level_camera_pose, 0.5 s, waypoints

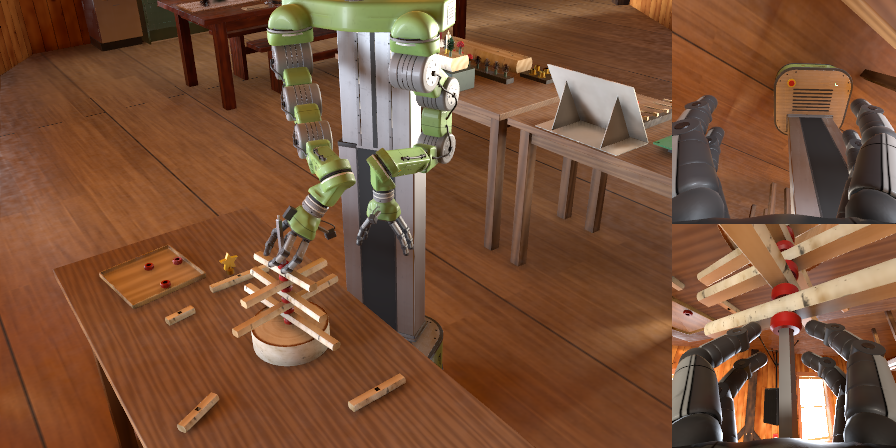R -193 881 1433, -62 77 -18, 27 0 -96, 43, tips 18 -30 146, 18 29 147, -18 27 146, -18 -27 147. L 85 1041 1754, 0 100 0, -89 0 46, 126, tips 18 74 147, 18 -74 147, -18 -74 147, -18 74 147. Base. Camera 1131, -3 48 88, 100 6 0
R452720608438577482527500404043t500500500i500500500m500500500r500500500 L521760688500600500411500546126t500500500i500500500m500500500r500500500 B500500500

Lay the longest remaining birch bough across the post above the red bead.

R459717610438577482527500404039t500501500i500499500
